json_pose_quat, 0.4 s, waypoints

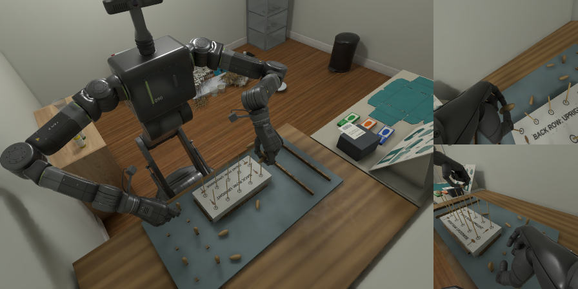R 429 -227 101, -19 54 -82, 94 34 0, 19, tips 16 23 106, 17 70 107, 6 44 74, -10 40 66, -21 39 59. L 529 111 172, 0 -15 -99, -100 6 -1, 3, tips 18 -33 106, 18 -58 108, 7 -44 64, -10 -41 57, -22 -41 52. Base. Camera 929 -308 878, -59 35 -72, 60 80 -10
{"right": {"position": [0.429, -0.227, 0.101], "rotation": [0.245, -0.548, -0.781, -0.174], "gripper": 0.019, "thumb": [0.016, 0.023, 0.106], "index": [0.017, 0.070, 0.107], "middle": [0.006, 0.044, 0.074], "ring": [-0.010, 0.040, 0.066], "little": [-0.021, 0.039, 0.059]}, "left": {"position": [0.529, 0.111, 0.172], "rotation": [0.055, 0.682, -0.727, 0.055], "gripper": 0.003, "thumb": [0.018, -0.033, 0.106], "index": [0.018, -0.058, 0.108], "middle": [0.007, -0.044, 0.064], "ring": [-0.010, -0.041, 0.057], "little": [-0.022, -0.041, 0.052]}, "base": [0.000, 0.000, 0.000]}

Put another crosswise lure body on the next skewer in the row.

{"right": {"rotation": [0.244, -0.548, -0.781, -0.174], "gripper": 0.020, "index": [0.016, 0.070, 0.107], "ring": [-0.010, 0.040, 0.065]}, "left": {"position": [0.451, 0.084, 0.182], "rotation": [0.053, 0.701, -0.709, 0.056], "gripper": 0.000, "thumb": [0.018, -0.037, 0.103], "index": [0.019, -0.052, 0.105], "middle": [0.007, -0.045, 0.063], "ring": [-0.011, -0.041, 0.057], "little": [-0.022, -0.042, 0.051]}}
